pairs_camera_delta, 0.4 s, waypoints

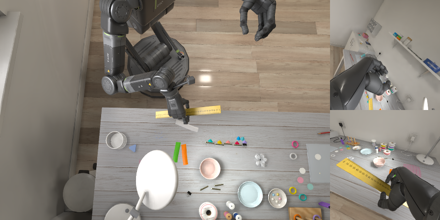R 105 12 912, 50 17 85, 0 98 -19, 18, tips 17 24 107, 17 68 108, 6 45 64, -10 42 58, -22 41 53. L 236 -212 549, -28 96 5, -96 -28 6, 23, tips 16 -31 122, 21 -67 124, 4 -71 124, -12 -73 122, -28 -75 109. Camera 1056, 0 -21 -98

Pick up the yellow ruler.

R: position x=+50 y=+6 z=-33 rotation rx=-0.3 ry=+18.2 rz=-3.9 grip=-15 thumb thumb_x=+0 thumb_y=+2 thumb_z=-1 index index_x=+1 index_y=-5 index_z=-2 middle middle_x=+0 middle_y=+0 middle_z=+1 ring ring_x=+0 ring_y=+0 ring_z=+0 little little_x=+1 little_y=+0 little_z=+0 | L: position x=+17 y=+53 z=+81 rotation rx=+6.0 ry=-10.5 rz=-4.2 grip=+13 thumb thumb_x=-1 thumb_y=+9 thumb_z=+2 index index_x=+0 index_y=-5 index_z=+1 middle middle_x=+0 middle_y=-1 middle_z=+1 ring ring_x=+0 ring_y=+0 ring_z=+0 little little_x=+0 little_y=+0 little_z=+0
